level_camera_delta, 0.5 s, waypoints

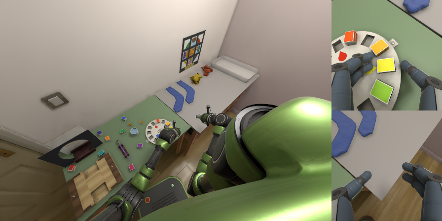R 290 669 473, 21 71 68, 98 -19 -10, 60, tips 0 -39 145, 12 38 147, -12 38 147. L 39 795 441, -16 71 69, 98 20 2, 53, tips 0 36 145, 12 -33 146, -12 -34 146. Base. Camera 1610, 0 79 61, 100 0 0

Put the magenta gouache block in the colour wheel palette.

R499500500500500500499t500500500i500499500m500499500 L489474488500499500499t500499500i500500500m500500500 B500500500
